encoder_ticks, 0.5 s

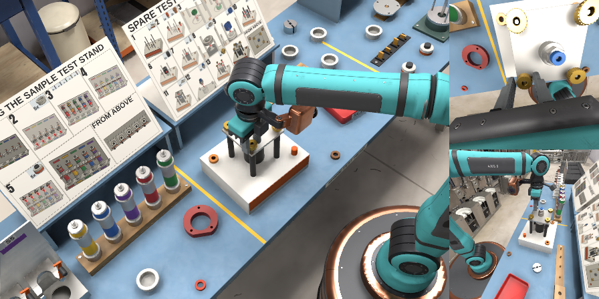R joints -15 -11 106 0 85 -153, 525 123 206, 0 0 -100, -21 -98 0, 33. Camera 134 782 1216, 35 -49 -80, -86 -50 -7
1881,1919,3256,2050,3014,306,33

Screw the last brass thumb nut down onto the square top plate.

1879,1920,3255,2047,3016,204,33
